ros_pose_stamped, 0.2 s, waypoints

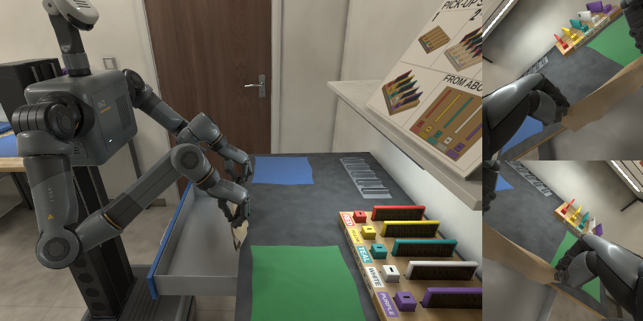R 513 -226 907, 0 1 -100, 100 -1 0, 0, tips 17 33 123, 24 48 124, 6 49 125, -13 48 121. L 510 -30 907, 0 1 -100, -100 0 0, 0, tips 15 -45 121, 24 -54 125, 6 -58 123, -13 -50 121. Base. Camera 577 -812 1379, -6 89 -45, 100 4 -5
right_pose: {position: {x: 0.5133, y: -0.2255, z: 0.9070}, orientation: {x: -0.709, y: -0.705, z: -0.002, w: 0.002}}
right_gripper: {position: 0.0000}
right_thumb: {thumb_x: 0.0173, thumb_y: 0.0333, thumb_z: 0.1231}
right_index: {index_x: 0.0236, index_y: 0.0482, index_z: 0.1242}
right_middle: {middle_x: 0.0056, middle_y: 0.0492, middle_z: 0.1248}
right_ring: {ring_x: -0.0126, ring_y: 0.0478, ring_z: 0.1209}
left_pose: {position: {x: 0.5100, y: -0.0297, z: 0.9070}, orientation: {x: -0.706, y: 0.708, z: 0.004, w: 0.000}}
left_gripper: {position: 0.0000}
left_thumb: {thumb_x: 0.0151, thumb_y: -0.0448, thumb_z: 0.1209}
left_index: {index_x: 0.0241, index_y: -0.0541, index_z: 0.1253}
left_middle: {middle_x: 0.0056, middle_y: -0.0575, middle_z: 0.1230}
left_ring: {ring_x: -0.0129, ring_y: -0.0503, ring_z: 0.1211}
base: {forward: 0.0000, left: 0.0000, turn_left: 0.000}

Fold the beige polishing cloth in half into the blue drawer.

right_pose: {position: {x: 0.5083, y: -0.2324, z: 0.8858}, orientation: {x: -0.709, y: -0.705, z: -0.002, w: 0.002}}
right_thumb: {thumb_x: 0.0213, thumb_y: 0.0667, thumb_z: 0.1079}
right_index: {index_x: 0.0215, index_y: 0.0285, index_z: 0.1139}
right_middle: {middle_x: 0.0056, middle_y: 0.0382, middle_z: 0.1187}
right_ring: {ring_x: -0.0128, ring_y: 0.0477, ring_z: 0.1210}
left_pose: {position: {x: 0.5061, y: -0.0347, z: 0.8859}, orientation: {x: -0.706, y: 0.708, z: 0.004, w: 0.000}}
left_thumb: {thumb_x: 0.0214, thumb_y: -0.0697, thumb_z: 0.1077}
left_index: {index_x: 0.0221, index_y: -0.0334, index_z: 0.1151}
left_middle: {middle_x: 0.0056, middle_y: -0.0528, middle_z: 0.1205}
left_ring: {ring_x: -0.0129, ring_y: -0.0502, ring_z: 0.1211}
